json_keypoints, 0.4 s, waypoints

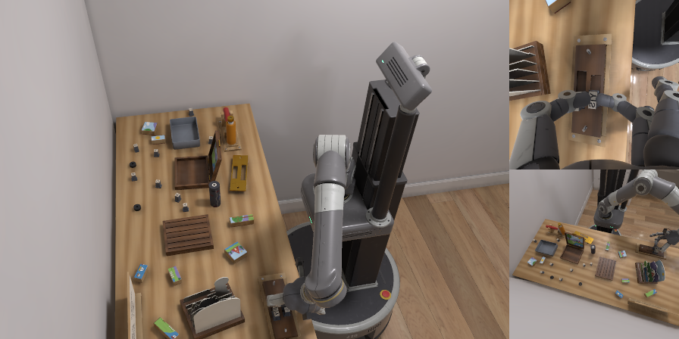R 348 465 55, 21 -41 -89, -97 0 -23, 7, tips 0 -18 158, 30 105 171, 0 13 160, -30 105 171. Base. Camera 612 1255 1433, -14 -69 -71, -98 19 1
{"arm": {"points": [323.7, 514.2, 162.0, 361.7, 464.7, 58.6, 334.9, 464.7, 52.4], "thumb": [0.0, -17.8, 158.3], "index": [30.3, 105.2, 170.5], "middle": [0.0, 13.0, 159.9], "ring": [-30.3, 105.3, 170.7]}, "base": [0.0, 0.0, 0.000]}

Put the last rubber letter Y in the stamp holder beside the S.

{"arm": {"points": [321.2, 513.2, 160.3, 357.8, 464.5, 56.5, 338.3, 464.3, 51.6], "thumb": [0.0, -15.0, 156.4], "index": [30.3, 106.0, 170.7], "middle": [0.0, 9.5, 158.4], "ring": [-30.3, 105.3, 170.6]}}
